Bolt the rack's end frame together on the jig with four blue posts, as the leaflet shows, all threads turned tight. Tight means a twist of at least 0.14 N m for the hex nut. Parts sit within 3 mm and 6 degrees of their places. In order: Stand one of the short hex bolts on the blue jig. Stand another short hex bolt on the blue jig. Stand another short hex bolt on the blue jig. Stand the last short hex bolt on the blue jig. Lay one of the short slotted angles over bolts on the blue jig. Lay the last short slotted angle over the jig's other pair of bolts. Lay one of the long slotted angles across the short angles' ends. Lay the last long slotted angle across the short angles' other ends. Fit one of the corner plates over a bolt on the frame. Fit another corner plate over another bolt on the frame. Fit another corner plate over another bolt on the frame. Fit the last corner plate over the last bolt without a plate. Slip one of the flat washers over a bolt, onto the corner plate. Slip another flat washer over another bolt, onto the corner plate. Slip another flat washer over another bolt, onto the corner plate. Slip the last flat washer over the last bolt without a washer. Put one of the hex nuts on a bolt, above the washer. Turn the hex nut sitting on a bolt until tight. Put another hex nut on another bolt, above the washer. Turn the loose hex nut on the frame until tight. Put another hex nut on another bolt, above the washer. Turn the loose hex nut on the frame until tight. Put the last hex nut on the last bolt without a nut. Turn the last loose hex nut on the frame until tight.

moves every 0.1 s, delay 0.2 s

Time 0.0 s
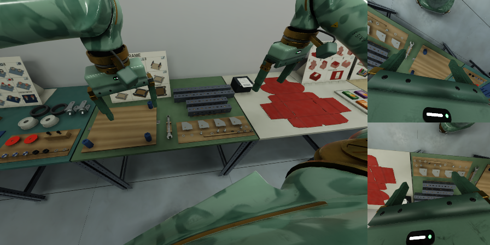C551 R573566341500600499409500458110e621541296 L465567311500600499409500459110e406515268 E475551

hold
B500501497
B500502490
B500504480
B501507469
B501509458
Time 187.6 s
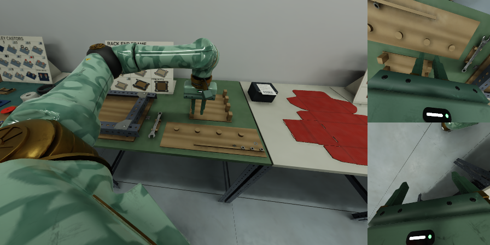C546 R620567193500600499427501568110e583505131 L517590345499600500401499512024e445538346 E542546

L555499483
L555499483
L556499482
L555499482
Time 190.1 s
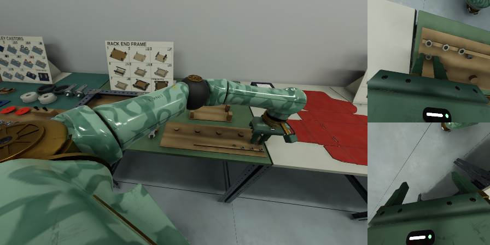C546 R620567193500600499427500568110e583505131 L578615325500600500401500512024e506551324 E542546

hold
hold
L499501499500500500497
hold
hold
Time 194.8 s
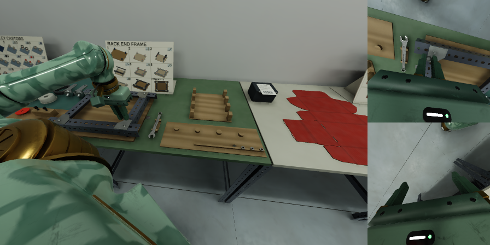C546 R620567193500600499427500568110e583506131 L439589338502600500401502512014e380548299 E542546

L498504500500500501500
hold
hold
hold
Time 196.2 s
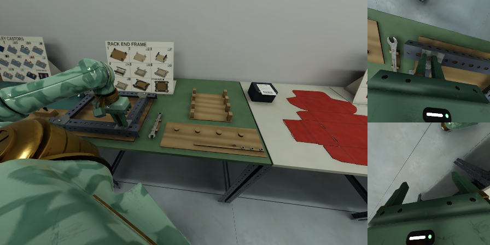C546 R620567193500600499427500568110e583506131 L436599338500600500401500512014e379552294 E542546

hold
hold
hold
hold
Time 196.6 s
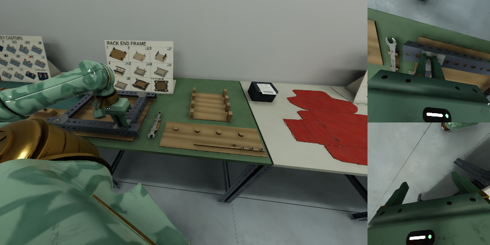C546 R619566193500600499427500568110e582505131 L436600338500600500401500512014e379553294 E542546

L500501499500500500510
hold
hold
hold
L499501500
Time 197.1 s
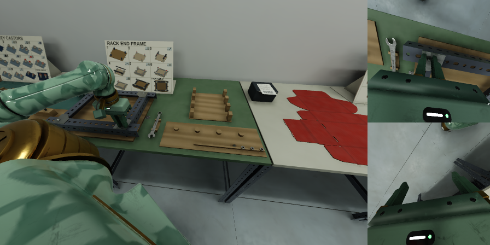C546 R619566193500600499427500568110e582505131 L436600338500600500401500512014e379553294 E542546

hold
L500499500
L501491500
L505481501500501500500
L518474502500504500500
L532474503500507500500
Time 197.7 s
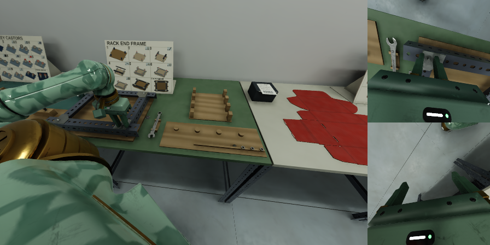C546 R619566193500600499427500568110e582505131 L436599338500600500401500512024e379552294 E542546

L545483505500510500500
L553493506500511500500
L557498505500512500500
L557499505500513499500
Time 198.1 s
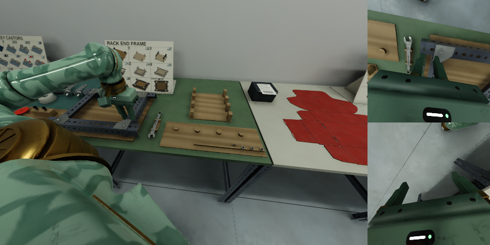C546 R619566193500600499427501568110e582505131 L448589339500600500402500521024e384546306 E542546

L556499503500513499500
L556499501500512499500e546487540
L557500498500512499500
L557499496501513499500
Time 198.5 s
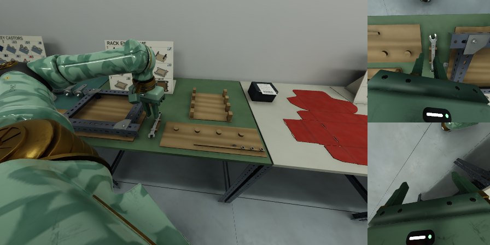C546 R619566193500600499427501568110e582505131 L472589341500600500408500538024e401542327 E542546

L556500493500513500500
L556499492500512499500
L556499489501512499500
L555499487501513499500
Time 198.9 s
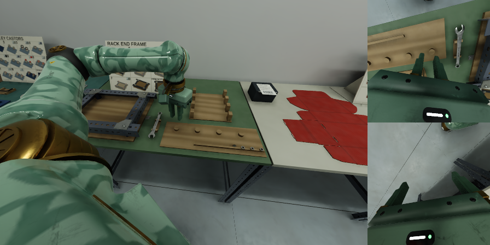C546 R619567193500600499427501568110e583505131 L495590339499600499416500554024e423537340 E542546

L555499486500513499500
L554499485500513499500
L554500484501512499500
L554500483501512499500
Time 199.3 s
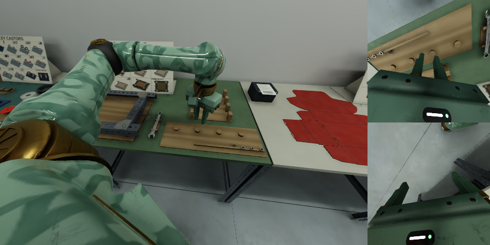C546 R619567193500600499427501568110e583505131 L518590334499600499427500569024e447535346 E542546

L554499482500512499500
L554499483500513499500
L554499483500513499500
L553501484501512499500
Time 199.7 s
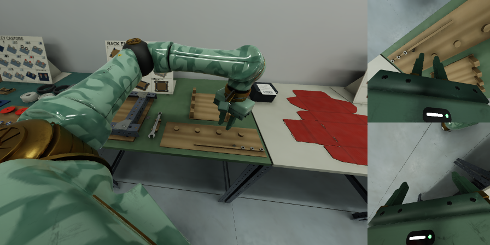C546 R619567193500600499427501568110e583505131 L541590326499600499440500580024e470535343 E542546

L549507485501511499500
L541514488501509499500
L525524493501506498500
L510530498
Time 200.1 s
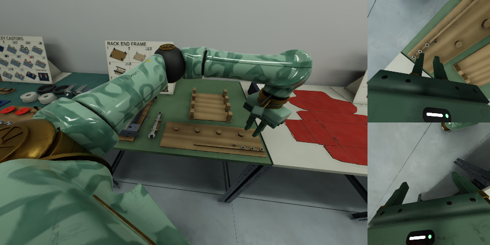C546 R619567193500600499427501568110e583505131 L563591319499600499455500589024e492537335 E542546

L502529501500501499500
L500522502
L500512501
L499504501
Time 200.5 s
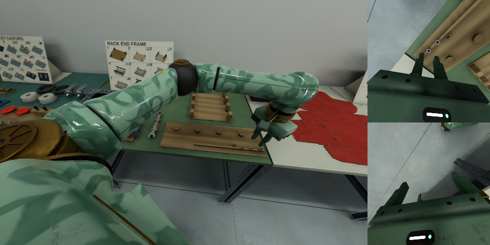C546 R619567193500600499427500568110e583505131 L569602316500600499460501592024e498544331 E542546

hold
hold
hold
L500506500
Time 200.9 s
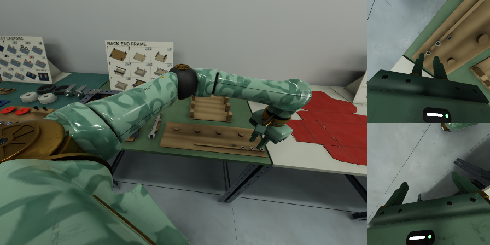C546 R619567193500600499427500568110e583505131 L569605317500600499460501592024e498546331 E542546

L500512500
L499516499
L499516500501501500500
L499513500
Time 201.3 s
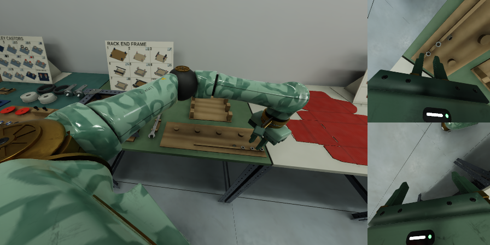C546 R619567193500600499427500568110e583505131 L570608317500600499460501592024e498548331 E542546

L500509500
hold
hold
hold
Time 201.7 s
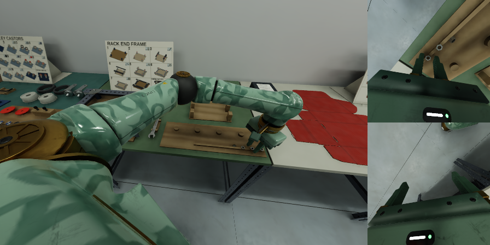C546 R619567193500600499427500568110e583505131 L569613317500600500461500592024e498551330 E542546

L499499500500500500485
hold
hold
hold
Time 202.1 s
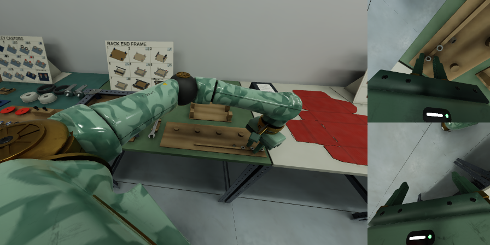C546 R619567193500600499427500568110e583505131 L569613317500600500461500592012e498552330 E542546

L500500499500500500497
L500500499500500500505
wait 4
L499489500
L499477500
L499462500
L498453501499499500500
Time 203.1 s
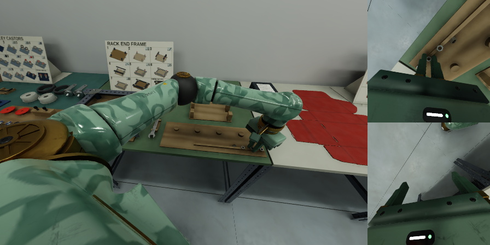C546 R619567193500600499427500568110e583505131 L569612317500600500461500592012e498551331 E542546

L489451507499493500500
L477457514500487500500
L464472523500481500500
L456487528499477500500
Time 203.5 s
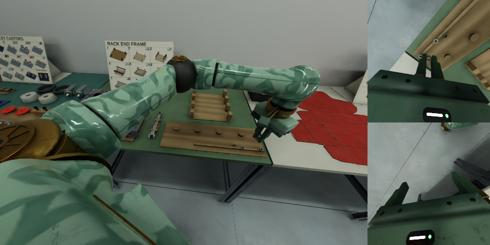C546 R619567193500600499427500568110e583505131 L568595318500600500458501591012e496540333 E542546

L452497531499474501500e451496520
L451500531499473501500
L451501531500473501500
L451500531500473501500
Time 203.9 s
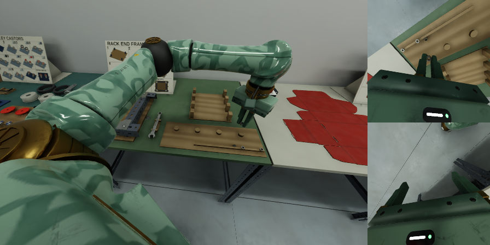C546 R620567193500600499427500568110e583505131 L551587329501600500432501573012e479533341 E542546

L450501532499472501500
L450501532499473501500
L451501532500473500500
L451500531500473500500
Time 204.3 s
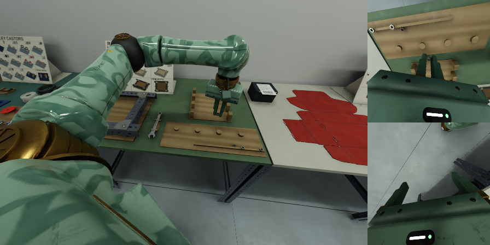C546 R620567193500600499427500568110e583505131 L531587342501600500409501542012e458532345 E542546

L451501531500473501500
L451501531500473501500
L451500531500473501500
L451500531500473500500
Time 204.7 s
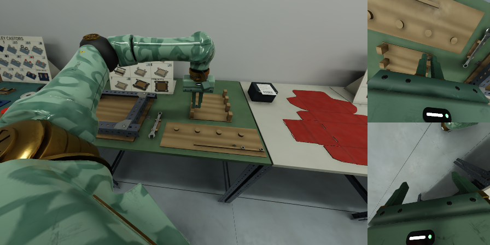C546 R620567193500600499427500568110e583505131 L511588356501600500400501504012e439532344 E542546

L452500531500474500500
L452500531500474501500
L452500531500473501500
L452500531500473501500
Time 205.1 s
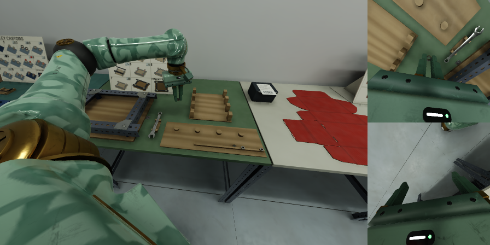C546 R620567193500600499427500568110e583505131 L491588369501600500406501466012e424535340 E542546

L452500531500474500500
L452500531500474500500
L451500531500473500500
L452500530501474501500
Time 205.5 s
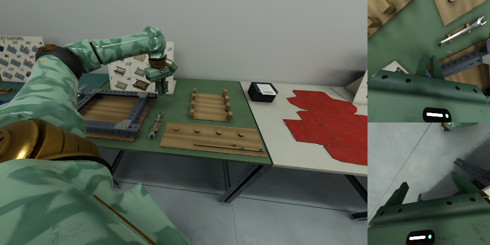C546 R620567193500600499427500568110e583505131 L472588382501600499426500433012e415537336 E542546

L455501529501475501500
L460502526500478501500
L472507519500484501500
L485511510501492501500
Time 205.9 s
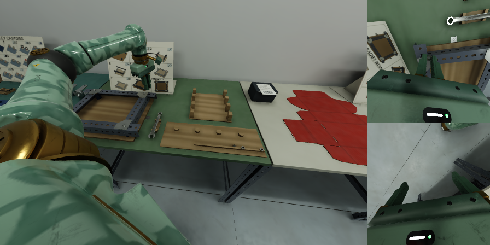C546 R620567193500600499427500568110e583505131 L452588395501600499456500410012e412538335 E542546

L495509504
L499503501
hold
hold
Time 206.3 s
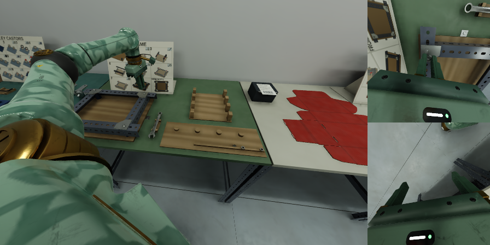C546 R620567193500600499427500568110e583505131 L444592400500600499471499404012e412539335 E542546

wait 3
L500500500500499500500
L500501500
L500506501
L500511502
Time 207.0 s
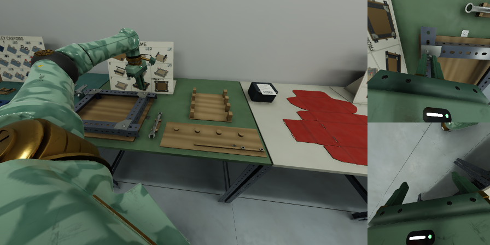C546 R620567193500600499427500568110e583505131 L444592401500600500471500404012e412539335 E542546

L500513502
L501513502
L500510500
L500507500
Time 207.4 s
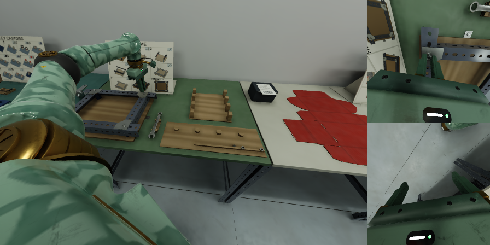C546 R620567193500600499427500568110e583505131 L444597401500600499471499404012e413540336 E542546

hold
hold
hold
L500502500500505500506
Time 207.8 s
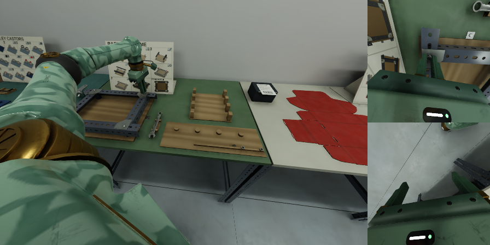C546 R620567193500600499427500568110e583505132 L444599402500600500471500404012e413540336 E542546

L500502500500512500500
L500502500500521500500
L500502500500530500500
L500502500500541500500e500498500
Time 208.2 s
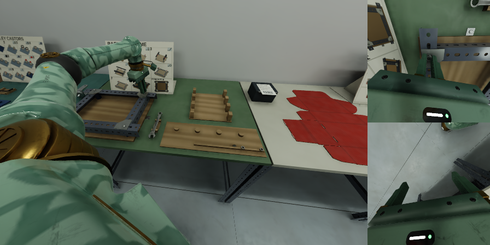C546 R620567193500600499427500568110e583505132 L444599402500600500460500408012e413541336 E542546

L500502500500549500500
L500502501500553500500
L500502501500554500500
L500502500500554500500
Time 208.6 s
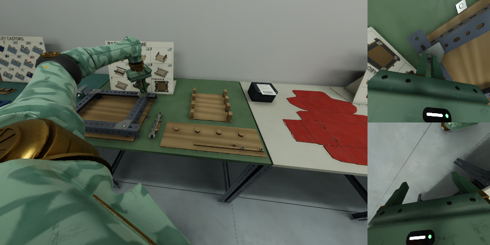C546 R620567193500600499427500568110e583505132 L444599402500600500415500447012e413540336 E542546

L500502500500554500500
L500502500500554500500
L501502500500554500500
L501502500501554500500
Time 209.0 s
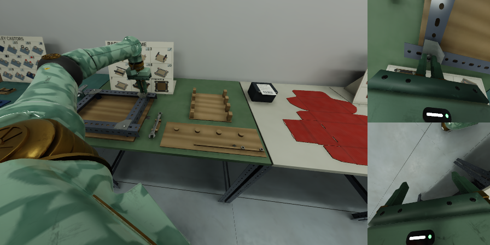C546 R620567193500600499427500568110e583506132 L444599402500600499402500522012e414541336 E542546

L501502500501554500500
L501502500500555500500e500499500
L501502500500555500500
L501502500500555500500
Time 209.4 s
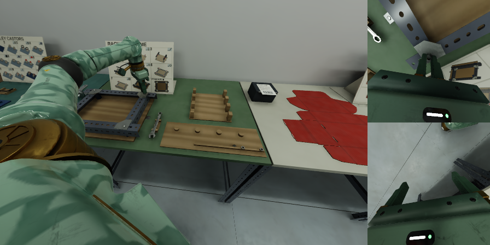C546 R620567193500600499427500568110e583505132 L445599402500600500445500584012e413543336 E542546

L501502499500554500500
L501502499500554500500
L501502499500554500500
L501502499500554500500
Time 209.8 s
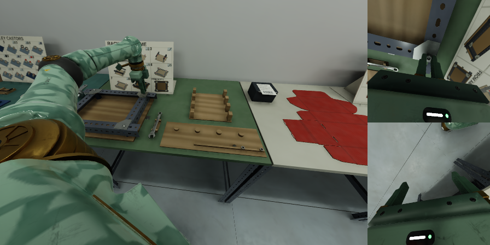C546 R619567193500600499427500568110e583505131 L445599401500600500520500598012e413542336 E542546

L500502499500554500500
L500502499500554499500
L500502499500554499500e499499500
L500502499500554500500
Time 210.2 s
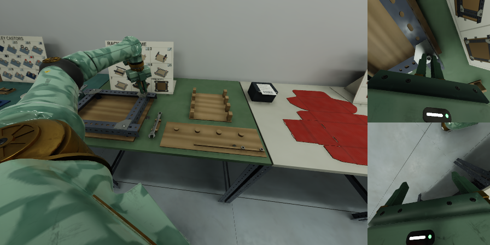C546 R619567193500600499427500568110e583505131 L444599401500600500583500556012e413543336 E542546

L500502499500554500500
L500502499500554500500
L500502499500551500500
L500502499500533500500
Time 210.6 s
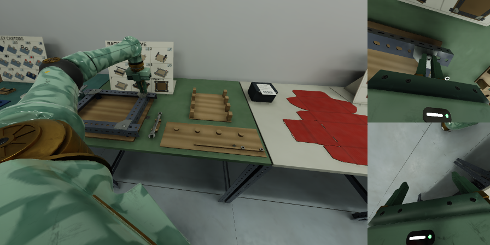C546 R620567193500600499427500568110e583505131 L444599401500600500598500481012e413544336 E542546

hold
hold
hold
L500502500499489500511
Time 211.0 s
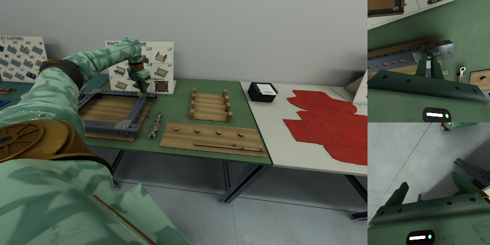C546 R620567193500600499427500568110e583505131 L444599401500600500584500446012e413544336 E542546

L500503500499475500500
L500503500499460499500
L500500500500449499500
L500499500500444500500e500495500
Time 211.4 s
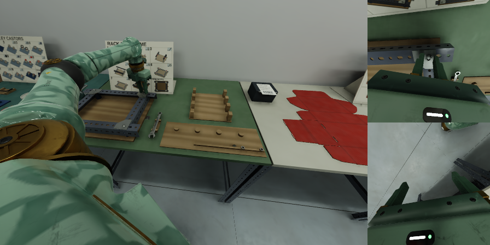C546 R620567193500600499427500568110e583505131 L444600401500600500595500467023e413544336 E542546

L500499499500442500500
L500499500500442500500
L499500500499442500500
L500500500499442500500
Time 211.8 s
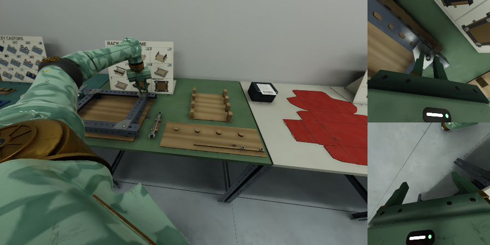C546 R619567193500600499427500568110e583505131 L445600401501600500589500546023e413543336 E542546

L500499499500442500500
L500499499500443500500
L499499500500442500500
L500500500499442500500
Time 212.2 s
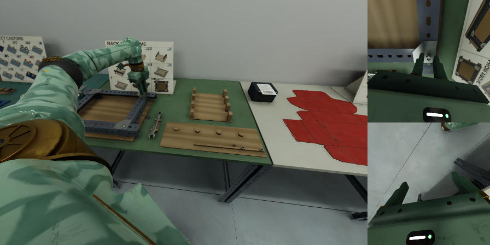C546 R619567193500600499427500568110e583505131 L444600401500600500526500597023e413543336 E542546

L500500500499442500500e501495500
L500500499500442500500
L500499499500443500500
L500500500500443499500
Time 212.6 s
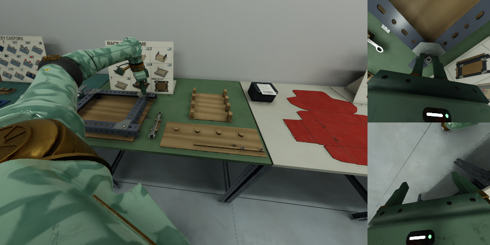C546 R619567193500600499427500568110e583505131 L444600401500600499445500583023e413542336 E542546

L500500500500442499500
L500500500499442500500
L499499499499442500500
L500499499500442500500
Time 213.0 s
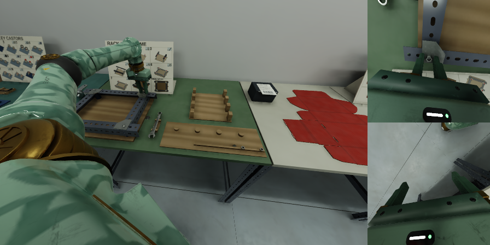C546 R619566193500600499427500568110e583505131 L445600401501600500401501515023e413541336 E542546

L500500499500443500500e500495501
L500500500500443500500
L500499500500443500500
L500500500500442500500
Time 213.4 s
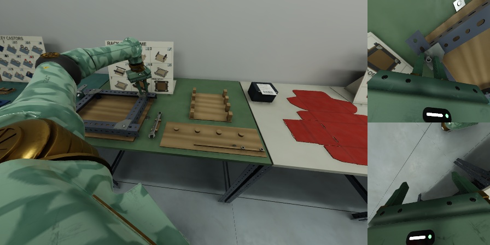C546 R619566193500600499427500568110e583505131 L444600401500600500422500437023e413541336 E542546

L500499500500445499500
L499499500500465500500
L499499499500487500500
hold
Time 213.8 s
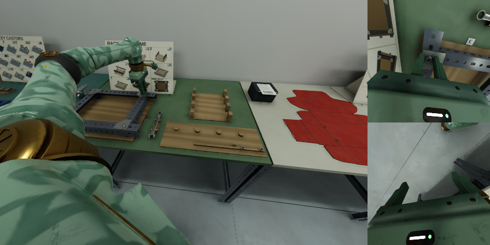C546 R619566193500600499427500568110e583505131 L444599401501600500490500400023e413540336 E542546

hold
L500500500500512500486
L500500500500525500500
L500500500500540500500
